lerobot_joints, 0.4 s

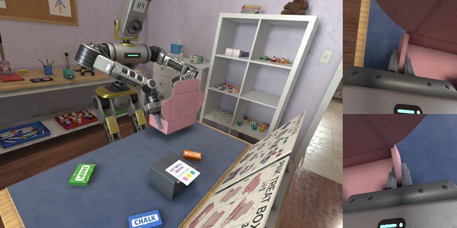R joints 97 29 -118 103 -128 60 92, 536 -109 77, 58 -1 -82, 0 -100 0, 9. L joints 69 32 -82 102 -141 78 72, 538 102 76, 57 0 -82, -1 -100 0, 9. Torso joints 342. Base. Camera 1090 -652 494, -62 67 -41, 70 71 11
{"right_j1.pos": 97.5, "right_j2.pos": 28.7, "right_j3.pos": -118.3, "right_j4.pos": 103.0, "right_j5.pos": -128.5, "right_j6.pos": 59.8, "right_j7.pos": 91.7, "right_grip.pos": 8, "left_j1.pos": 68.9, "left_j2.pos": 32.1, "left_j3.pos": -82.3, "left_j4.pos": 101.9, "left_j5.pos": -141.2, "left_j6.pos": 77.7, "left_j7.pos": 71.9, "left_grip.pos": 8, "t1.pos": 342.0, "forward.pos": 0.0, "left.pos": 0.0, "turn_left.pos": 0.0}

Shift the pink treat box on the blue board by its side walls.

{"right_j1.pos": 97.5, "right_j2.pos": 28.9, "right_j3.pos": -118.3, "right_j4.pos": 103.2, "right_j5.pos": -128.5, "right_j6.pos": 59.7, "right_j7.pos": 91.6, "right_grip.pos": 7, "left_j1.pos": 68.9, "left_j2.pos": 31.9, "left_j3.pos": -82.3, "left_j4.pos": 101.8, "left_j5.pos": -141.3, "left_j6.pos": 77.8, "left_j7.pos": 72.0, "left_grip.pos": 7, "t1.pos": 342.0, "forward.pos": 0.0, "left.pos": 0.0, "turn_left.pos": -10.9}
